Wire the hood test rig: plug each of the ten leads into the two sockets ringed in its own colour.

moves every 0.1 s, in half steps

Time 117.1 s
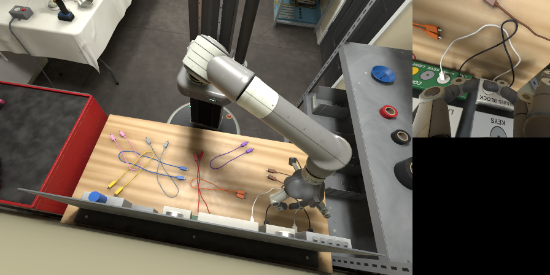C563 R568679281492594466599510504009t500482657i530624658m500514658r470624658e499597362

R395500512513490496500e407480518
R395502512511490495500i500504497
R396502514511490495500
R397502517512492497500i500504496
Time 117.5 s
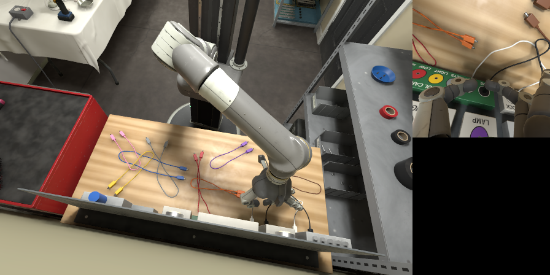C563 R546680284498596473599505512013t500481658i530624657m500517660r470625657e479593368

R398502521510494497500i500501499e423492535
R401502524507494496500
R401502526507496496500
R403502530507496496500
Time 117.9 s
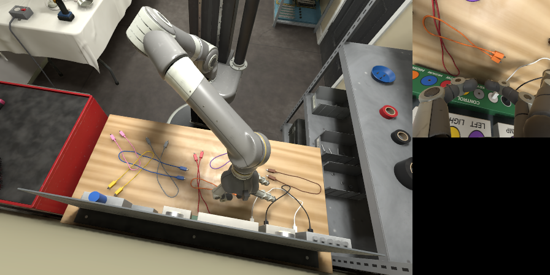C563 R524680290502598478599501517013t500480658i530625657m500517660r470625657e462590377

R404504534505498496500e435494550
R402506537505498496500e436498552
R404510536505498496500e440498553
R409516537505500496500e446502551
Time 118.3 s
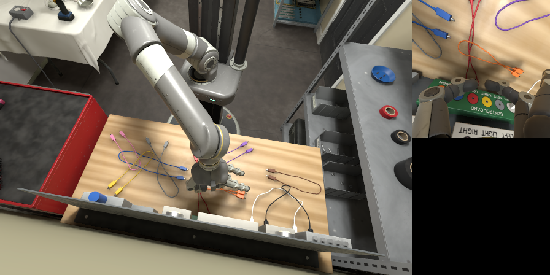C563 R502682298506598481598498518013t500480658i530625657m500517660r470625657e447589390

R412532536505500496500e448510544
R420544532e452516535
R447550519502500499500e465518516
R474548510502500499500e481518499
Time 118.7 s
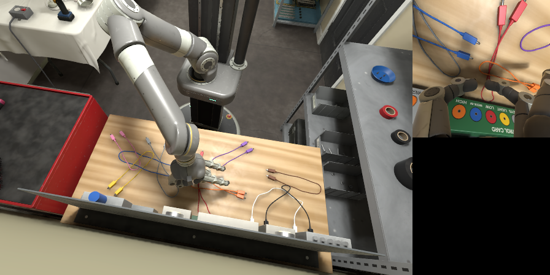C563 R488692304508598483598495519013t500480658i530625657m500517660r470625657e437592397

R491530505
hold
hold
R502500499
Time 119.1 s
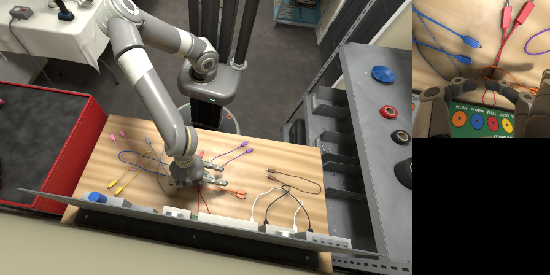C563 R487694305508598484598496519013t500480658i530625657m500517660r470625657e436593397

hold
hold
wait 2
R499508502
R499518504
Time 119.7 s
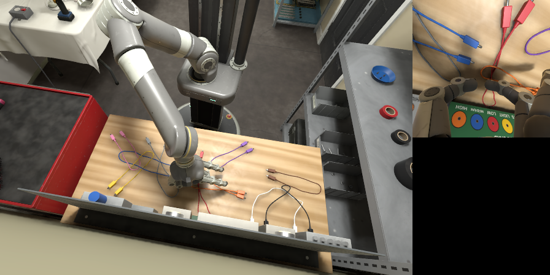C563 R487695305507598484598496519013t500480658i530625657m500517660r470625657e436593397

R499526504
R499530504
R501528504
R501520502
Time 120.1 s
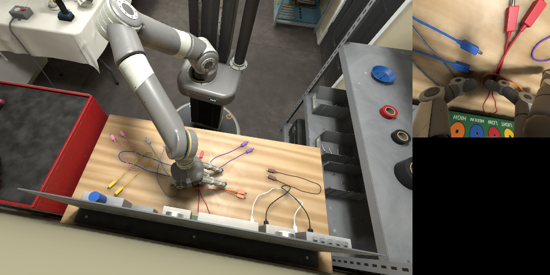C563 R487701306507598484598496518013t500480658i530625657m500517660r470625657e435595395

R500512500
hold
hold
hold
Rt500505500m500495500
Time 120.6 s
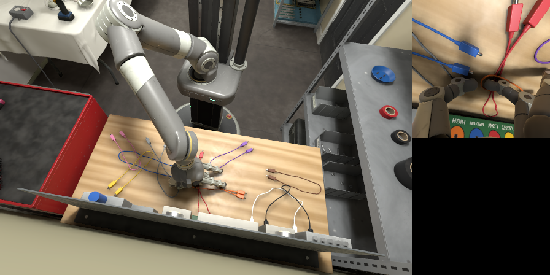C563 R487703306507598484598496519013t500480658i530625657m500517660r470625657e435596394

hold
Rt500505500m500495500
Rt500504500m500495500
Rt500504500m500495500
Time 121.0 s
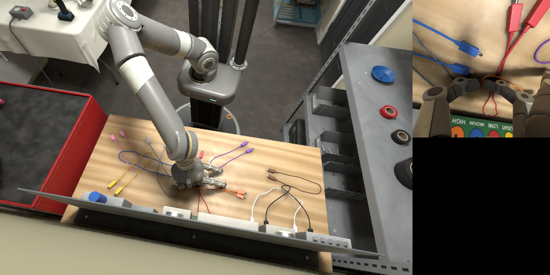C563 R487703306508598484598496519003t500485658i530625657m500512660r470625657e435596394

Rt500504500m500495500
Rt500504500m500495500
Rt500505499m500494499
Rt500505499m500493499
Rt500505497i500499501m500491495r500499501
Rt500512492i500494505m500481487r500496504
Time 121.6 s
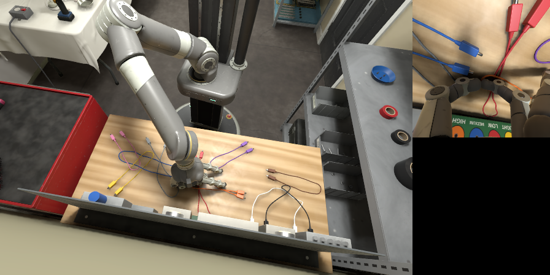C563 R487702306507598484598496519000t500488659i530625657m500508662r470625657e435596395

R502490499t500518487i500493506m500472478r500492507
R504472501500502500500t500518487i500493506r500491508
R509452502500506500500t500514490i500492506m500477484r500492507
R515436502500508500500t500511493i500492506m500482488r500491507
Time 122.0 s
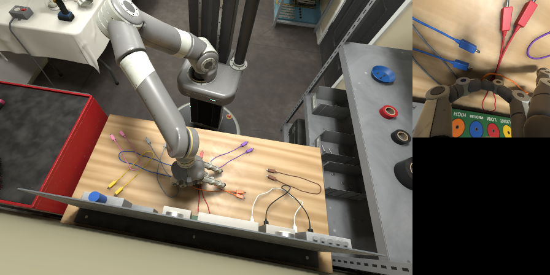C563 R488697306507598483599496516000t500490658i530617664m500506660r470616664e437593397

R523428502500508500500i500492506m500482489r500491506e519474515
R530428502500506500500i500492505m500481487r500494504
R537432504500506500500t500514491i500492505m500477484
R540434503t500516489i500493504m500474481
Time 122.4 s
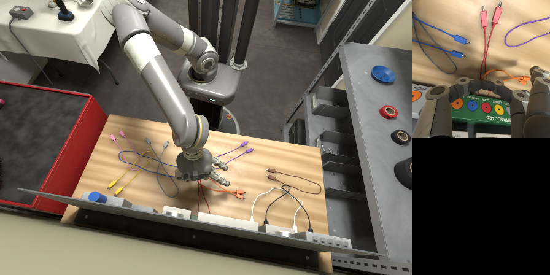C563 R495681306506598483599496511000t500489658i530607670m500507660r470604673e442586400

R543436504502504499500t500513491i500492505m500479485r500502498
R543436504502504499500t500513492i500493504m500479486r500503498
R543436504500504500500t500515490m500476483
R545436506500504500500t500512492m500480486r500504497e528482502
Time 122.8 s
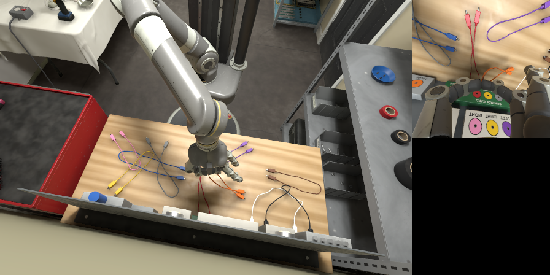C563 R504666307506598483600496508000t500489658i530599675m500507660r470603674e449581402

R547438505t500511493m500482488r500504497
R547440503500504500500t500512492i500499500m500481487r500504497
R548440507500504500500
R551442510502504499500t500511493i500499500m500482488
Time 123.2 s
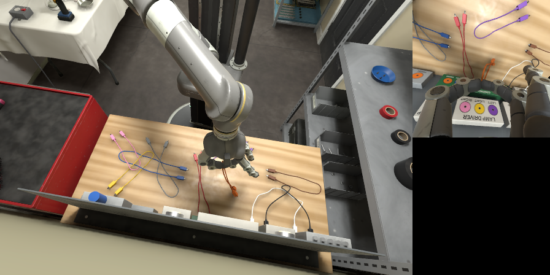C563 R515653309505598483600496505000t500489658i530597675m500507661r470601675e457577402

R552448514500506500500i500498501r500507496
R557456523500508500500i500497501
R554466528500508500500
R541480528500506500500
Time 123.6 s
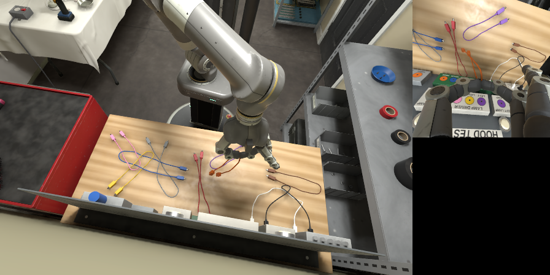C563 R527643313504598482600496500000t500489658i530595676m500507661r470606672e465572404

R525494520e508496506
Re498502501
R501500502
R500500500
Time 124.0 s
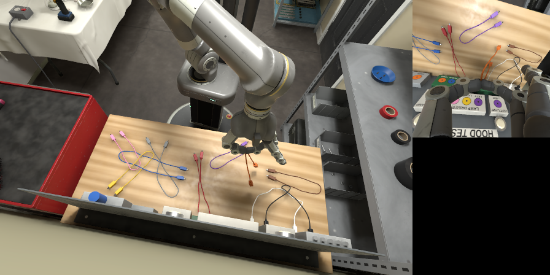C563 R530642316504598482600496499000t500489658i530594677m500507661r470607671e466572405

hold
R500500500500502500500
hold
hold
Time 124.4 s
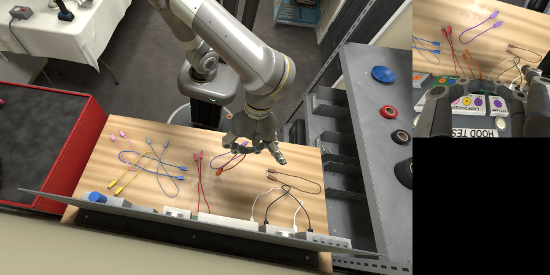C563 R530642316504598482600496498000t500489658i530594677m500507661r470607671e466572405

hold
hold
hold
hold
